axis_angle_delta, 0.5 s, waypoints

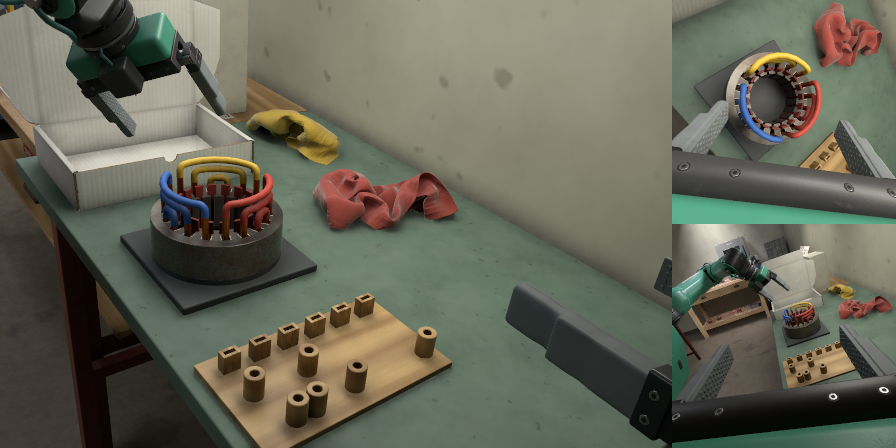R 466 -245 317, 16 99 -7, 98 -16 -12, 110. L 513 324 217, 57 10 -82, 63 -69 36, 110. Camera 170 -353 496, 59 64 -48, 77 -64 9

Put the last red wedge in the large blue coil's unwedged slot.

right position: 0.1 0.0 0.0
left position: -0.1 0.2 0.2; rotation: 0.19 -0.98 0.02 2.0
